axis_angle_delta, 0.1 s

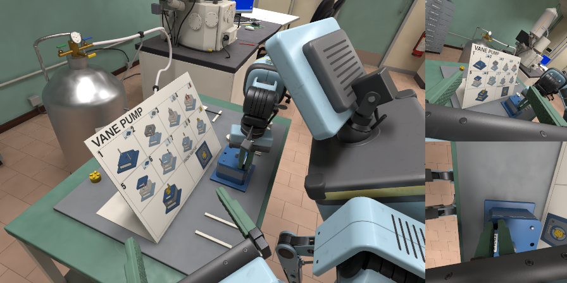R 383 33 101, 1 2 -100, 96 29 2, 8. L 389 417 330, 71 -68 -16, -62 -72 32, 110. Base. Camera 312 562 588, 25 -74 -62, -92 -38 9

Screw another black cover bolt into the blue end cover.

right position: -0.1 -0.3 -0.1; rotation: -0.02 0.01 -1.00 27.5; gripper: 0.0
left position: 0.0 0.0 0.0
base: 0.0 0.0 0.0
